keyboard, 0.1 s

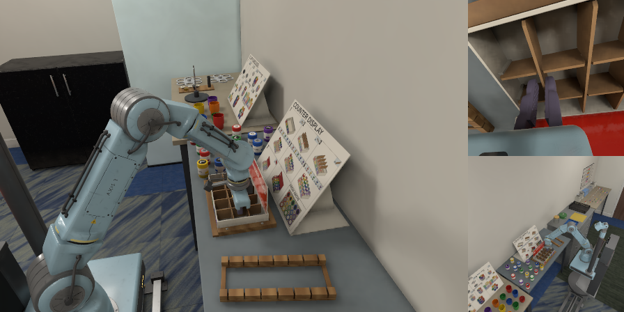R -10 652 752, 0 100 0, -18 0 98, 11. Base. Camera 694, -2 52 85, 100 4 0

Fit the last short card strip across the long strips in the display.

> z5
